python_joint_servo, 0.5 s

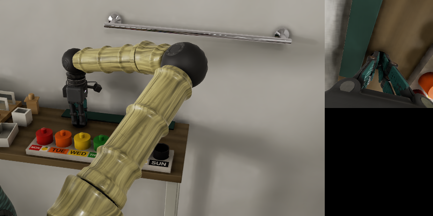R joints 119 24 61 96 -64 -72 -34, 759 -18 28, 0 0 -100, -100 -8 0, 10. Torso joints 418. Camera -300 -463 714, 87 11 -49, 16 -99 5
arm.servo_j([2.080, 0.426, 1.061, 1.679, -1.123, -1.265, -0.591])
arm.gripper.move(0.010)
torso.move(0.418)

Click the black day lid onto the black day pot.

arm.servo_j([2.154, 0.577, 1.039, 1.805, -1.132, -1.295, -0.618])
arm.gripper.move(0.000)
